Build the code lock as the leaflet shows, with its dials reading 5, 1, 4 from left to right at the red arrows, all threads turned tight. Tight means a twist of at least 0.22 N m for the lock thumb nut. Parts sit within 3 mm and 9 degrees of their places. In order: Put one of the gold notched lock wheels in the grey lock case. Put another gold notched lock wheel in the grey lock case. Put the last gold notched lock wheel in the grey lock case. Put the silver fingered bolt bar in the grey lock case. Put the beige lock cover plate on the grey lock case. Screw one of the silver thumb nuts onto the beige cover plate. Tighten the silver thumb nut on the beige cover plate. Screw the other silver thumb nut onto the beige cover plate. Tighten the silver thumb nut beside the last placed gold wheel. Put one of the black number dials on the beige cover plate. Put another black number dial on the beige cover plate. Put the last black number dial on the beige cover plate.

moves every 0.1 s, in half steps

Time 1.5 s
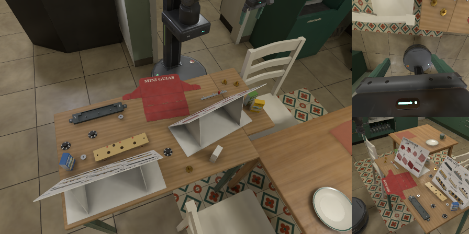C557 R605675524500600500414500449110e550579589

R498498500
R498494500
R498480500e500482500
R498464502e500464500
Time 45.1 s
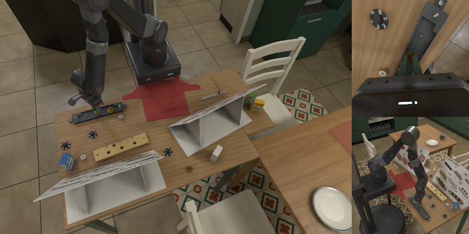C557 R403734407500600500422500562011e433589422

hold
hold
R503506504
R503512504
R501514504
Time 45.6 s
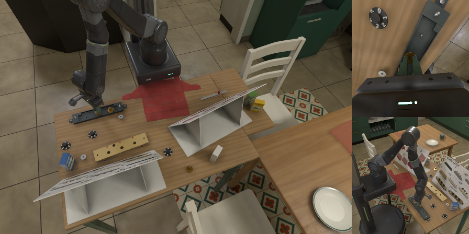C557 R404736407500600500422500562011e432590421

R500514502
R500516502
R502516502
R502510502
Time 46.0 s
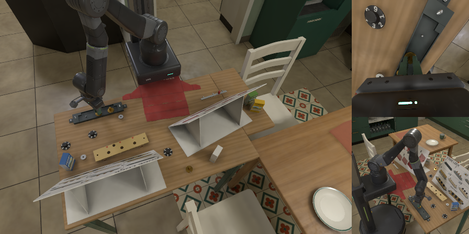C557 R403739407500600500422500562012e431593419

hold
hold
R502502502500500500513
hold
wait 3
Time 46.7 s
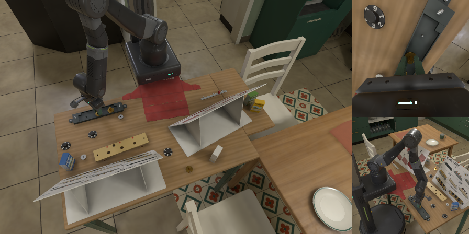C557 R403739407499600500422500562025e431593419

hold
hold
hold
R500480502
R504460499
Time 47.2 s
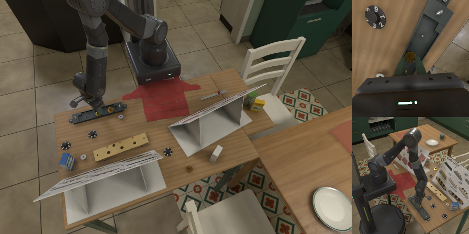C557 R403737407499600500422500562025e431592419

R521438490500504500500
R541430478500510500500
R566438462500514500500
R585454450500518500500
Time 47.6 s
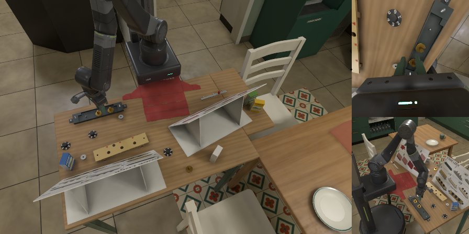C557 R414724401499600500427500568025e442582425

R594464447500520500500
R596466446500520498500
R596466444500520498500
R596466444500522498500
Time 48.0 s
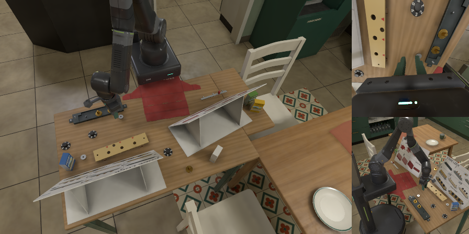C557 R434717389499600500438499579025e458577425

R596466446500522498500
R596466446500520500500
R596466444500520500500
R596466444500520498500
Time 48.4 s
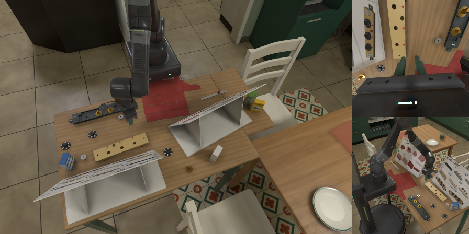C557 R454710376499600501451499587025e471575426

R596466444498520498500
R596466444498520498500
R596468444500520498500
R594470445500520498500
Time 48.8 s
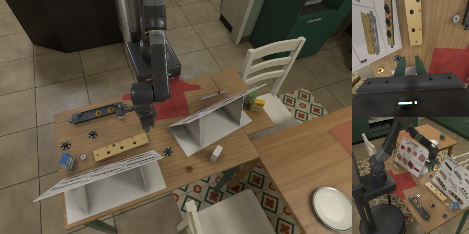C557 R475703364500600500465499594025e481576426

R593480441500516500500
R592490437500512500500
R592502433500510498500
R589510431500508498500
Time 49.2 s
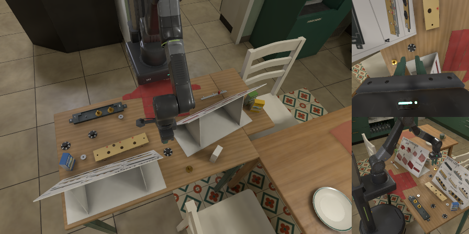C557 R492701351499600501473499596025e491581421

R587514432498506498500
R587518432498506500500
R583532441500514500500
R576552450500522498500
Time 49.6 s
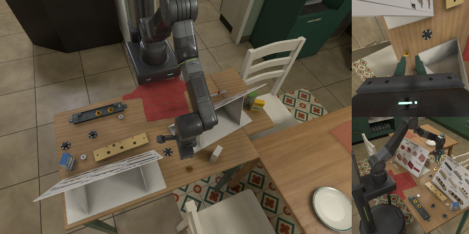C557 R513708335499600501482499598025e501593411

R556572472498530498500
R535586494498536498500
R521586504498536500500
R516578507498534500500
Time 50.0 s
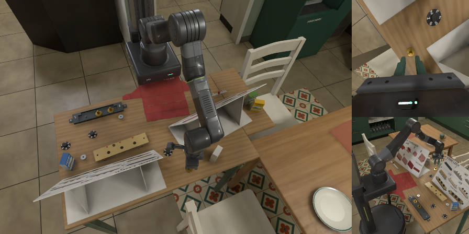C557 R520723333499600501504499600025e508605403

R513558506498526498500
R507536505500516498500
R503516504500508500500
hold
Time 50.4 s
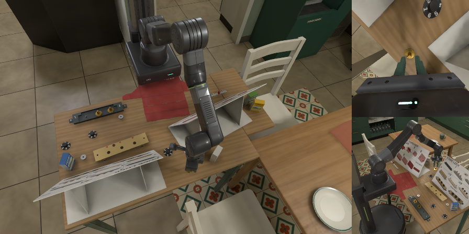C557 R522733334499600500518500598025e511610401

hold
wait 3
R496498503
hold
hold
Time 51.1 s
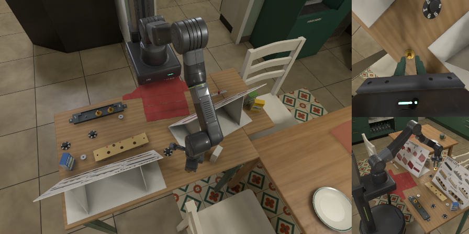C557 R521732334499600500518500598025e510610401

hold
R500514498500496500500
R501530496500494500500
R500534498500496500500
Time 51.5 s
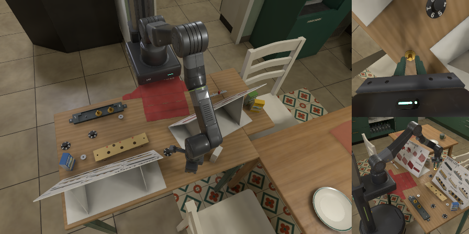C557 R522737333499600501515500599025e511613399

R500526500
R498514502
hold
hold
R500498502500500500476
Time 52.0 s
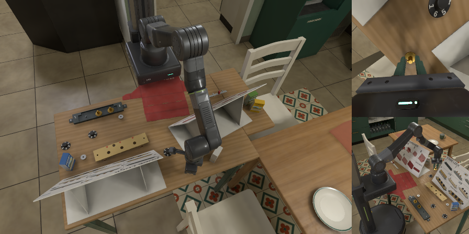C557 R522740333499600500515500599025e511615398

hold
hold
hold
hold
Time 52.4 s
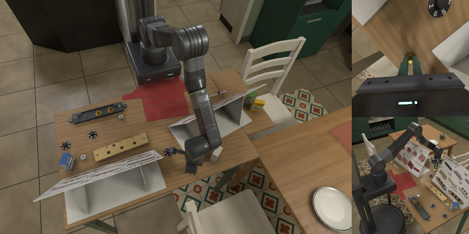C557 R522740333499600500515500599011e512615398

hold
R498496502
R498488502
R498476500
R500464500
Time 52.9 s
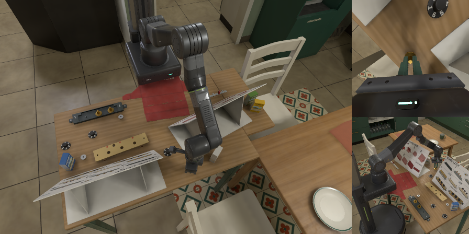C557 R521736333499600500515500599011e511614399

R500458502
R500462502
R498472502
R498486502
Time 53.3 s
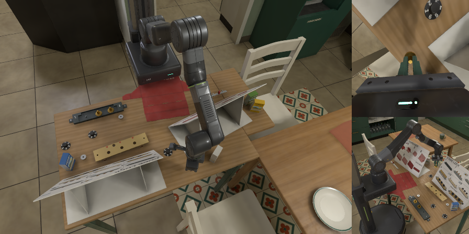C557 R522730333499600500515500599011e510609401

hold
hold
R491484504500490500500
R479466508500478498500
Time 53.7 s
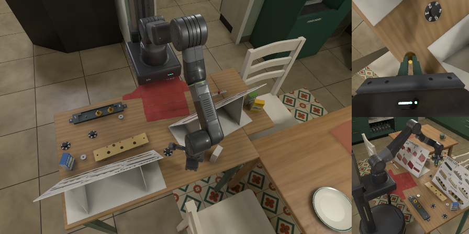C557 R520728334499600500510500600011e510608402

R465442510500466498500
R454426516500454500500
R445414524500446500500
R439414533500440500500
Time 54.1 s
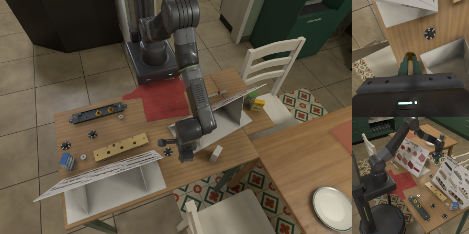C557 R510712338500600500475500597011e502596408

R435424548500436502500
R432438561500434502500
R424460564502434500500
R414482562502434500500
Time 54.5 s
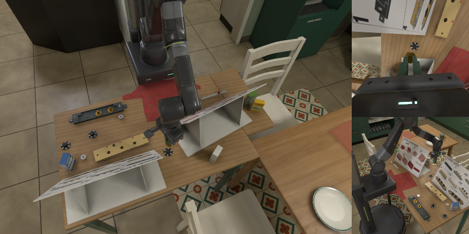C557 R495701350500600500432500574011e493583419

R406502555500436502500
R403516550500438502500
R401522548500440500500
R401524548500442500500
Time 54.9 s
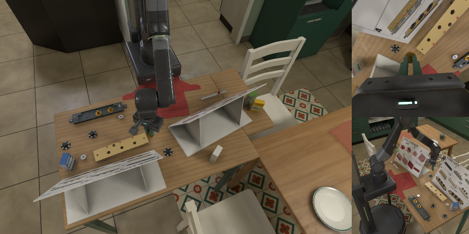C557 R474704360501600500407501536011e483578423

R401522548500442502500
R403522548500440502500
R403522548500440502500
R403524548500442500500
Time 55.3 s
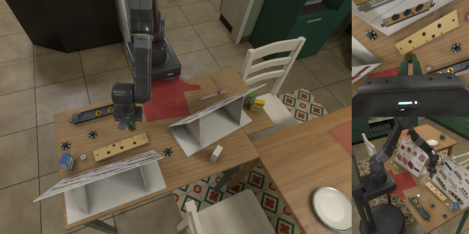C557 R453710370500600500400500493011e473577424

R403524548500442500500
R401522548500440502500
R401522548500440502500
R403524548500440502500
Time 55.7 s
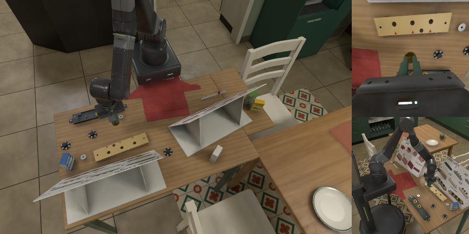C557 R432715380500600500412501452011e460578423

R403524548500442502500
R403522548500442502500
R403522548500440500500
R403524546500440500500
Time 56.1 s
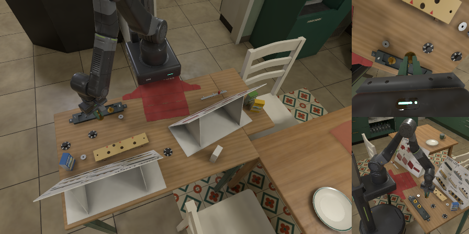C557 R411720391501600500441501419011e446582424

R403524546500442502500
R406526545500442502500
R418534541500448502500
R433544532500458500500
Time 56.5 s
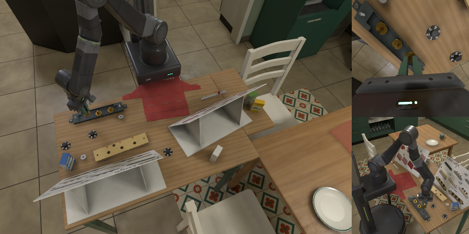C557 R391727399500600501477501403011e431587425

R461544519500476500500
R487534508
R500518502498498502500
hold
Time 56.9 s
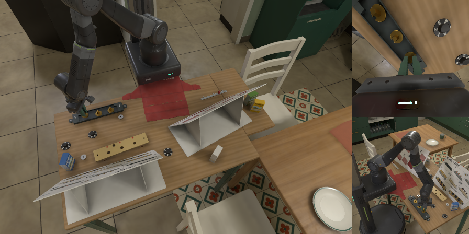C557 R388734401500600500484500401011e425593422

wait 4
R504498499
hold
hold
hold
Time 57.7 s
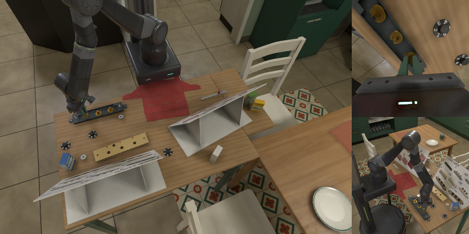C557 R388734401500600500484500401011e425593422

R502502502
R500506502
R500510502
R500512502
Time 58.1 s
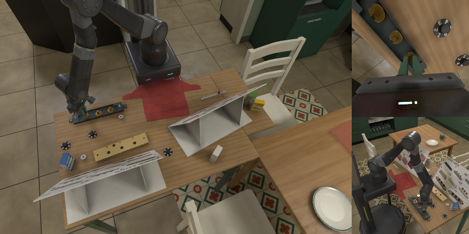C557 R388735401500600500484500401011e425594422

R502516502
R502516502
R502510502
hold
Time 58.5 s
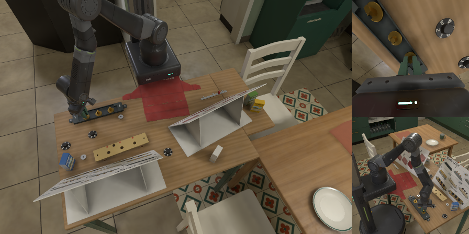C557 R388738401500600500484500401011e424596420

hold
R502502502500502500513
hold
hold
hold
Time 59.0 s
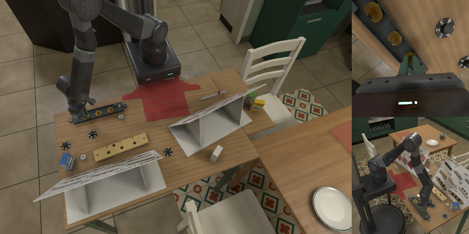C557 R388738401500600500484500401011e424596420

hold
hold
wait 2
R500482502
R505464503500498500500
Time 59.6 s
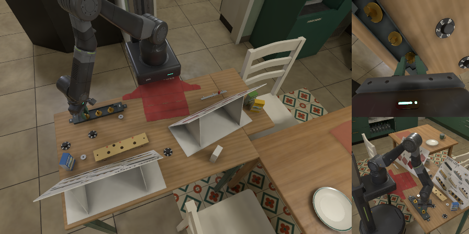C557 R388737401500600500483500401024e424595421

R526448508500490500500
R553446515500482500503
R581462522500474500500
R598482527500466500500
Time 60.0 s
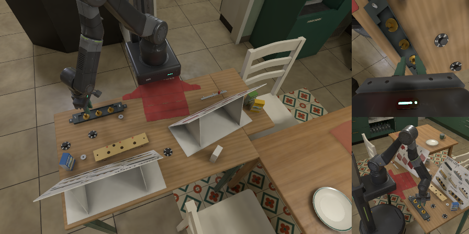C557 R399728404500600500496500400027e433586426

R607492530500464500500
R607494532500464500500
R607494532500464500500
R607494530502464498500
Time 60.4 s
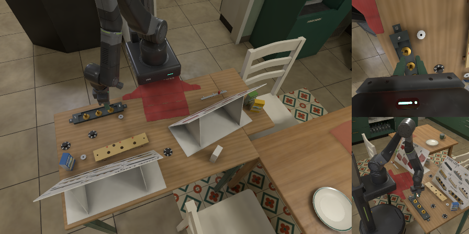C557 R418726409499600500519500402027e447580426

R607494530502462498500
R606492526500462500500
R603492508500464500500
R599494486500464498500
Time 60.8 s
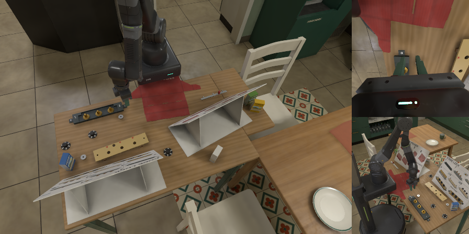C557 R444725414499600500548501413027e463576426

R599494476500464498500
R603494475500464498500
R609494483500466498500
R612496488500468498500
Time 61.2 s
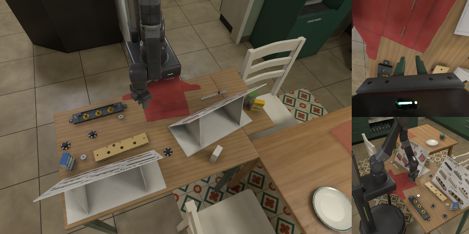C557 R462724409499600500568501426027e480575427

R611498498500468498500
R611500505500470498500
R610504515500472498500
R610506523500472498500
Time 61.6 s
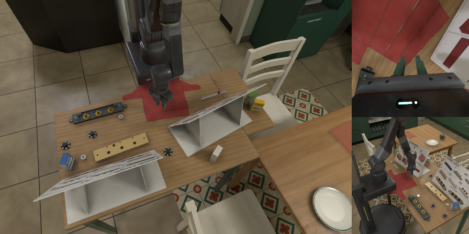C557 R489724410499600500584500446027e498576431

R607506532502472500500
R604508538502472500500
R600508545500472498500
R597508554500470498500
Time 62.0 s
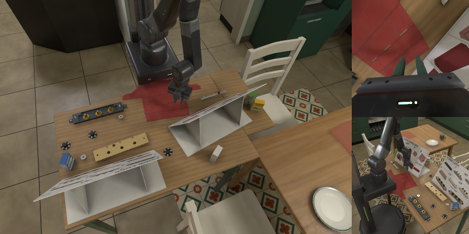C557 R511726418499600500594501465027e514577439

R592508561502468498500
R589510567502468498500
R580510573502466498500
R576510574500462498500
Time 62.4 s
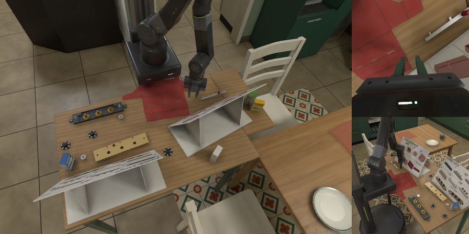C557 R530728432499600500599501489027e528579452

R578510563500462498500
R584510552502464498500
R595510540502464500500
R603512530502464500500
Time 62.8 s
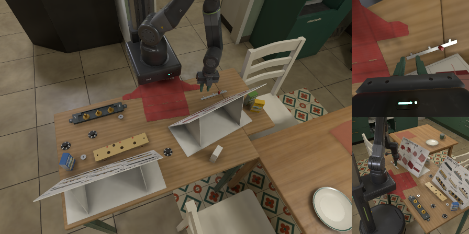C557 R548730443499600500599501517027e538582464

R598512527502466500500
R585512523502470498500
R564510517500478498500
R541508511500486498500
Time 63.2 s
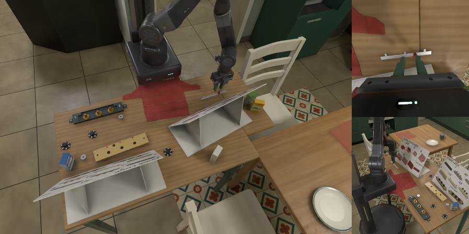C557 R566733448499600500592501538027e545586469

R519502505
R504500501
hold
hold
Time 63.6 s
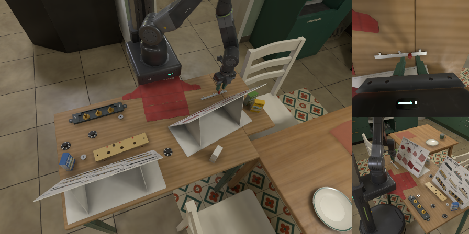C557 R569733449500600500591500541027e546587470

hold
hold
R496498499
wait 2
R498500500
hold
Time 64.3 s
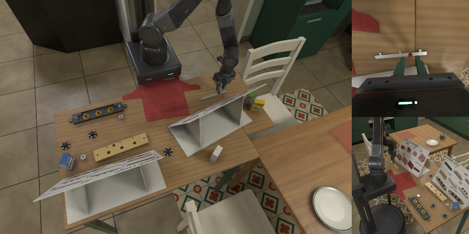C557 R569733448500600500591500540027e546587470

R498502500
R498516500
R498530498
R500534498
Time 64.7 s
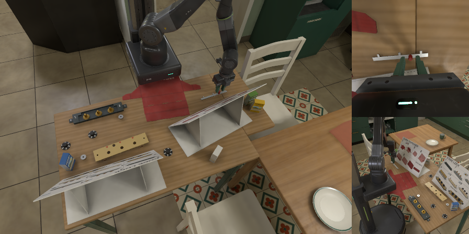C557 R569737448500600500591500541027e549590469

R498530498
R498516500
R498504500
hold
R498498500500500500473
hold
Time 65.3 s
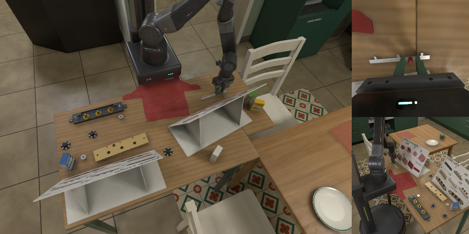C557 R569741448500600500591500540027e552593469

hold
hold
hold
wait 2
R498490500
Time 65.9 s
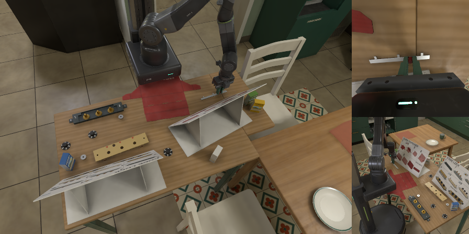C557 R569741448500600500591500541011e552593469

R498478500
R498466500
R498460500
R498466500
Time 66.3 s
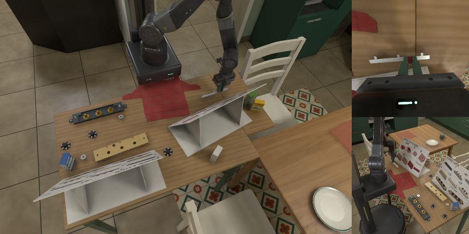C557 R569735448500600500591500541011e547588470

R498476500
R498486500
hold
hold
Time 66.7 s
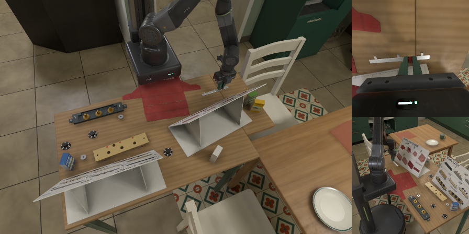C557 R569731448500600500591500540011e545586470

hold
R481494495500510500500
R462490491500520500500
R434484485500534500500
R413482481500544500500
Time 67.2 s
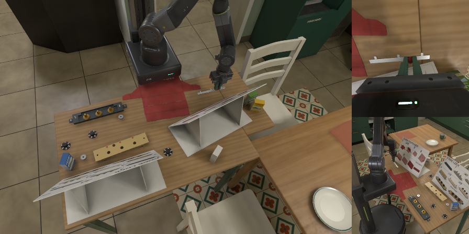C557 R561730447500600500596500527011e541583468

R396482478500552500500
R391486473500556502500
R401486457498560502500
R412486441498564502500
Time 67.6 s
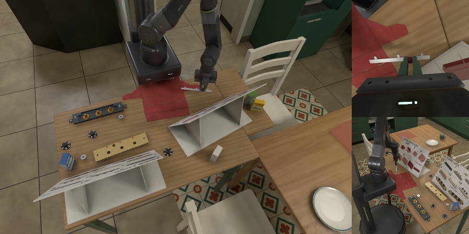C557 R540727440500600500599500486011e532578461

R416486428500564500500
R417488423500562500500
R413488424498556502500
R410490431498552502500
